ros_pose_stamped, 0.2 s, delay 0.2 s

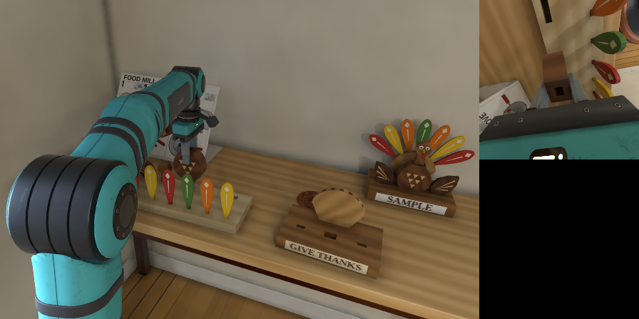R 705 259 138, 0 0 -100, -99 -16 0, 36. Camera -8 -260 606, 79 39 -48, 46 -89 4
pose: {position: {x: 0.7051, y: 0.2587, z: 0.1378}, orientation: {x: 0.760, y: -0.650, z: 0.000, w: 0.001}}
gripper: {position: 0.0358}

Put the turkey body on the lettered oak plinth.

pose: {position: {x: 0.7008, y: 0.2196, z: 0.1750}, orientation: {x: 0.757, y: -0.653, z: 0.003, w: -0.001}}
gripper: {position: 0.0258}
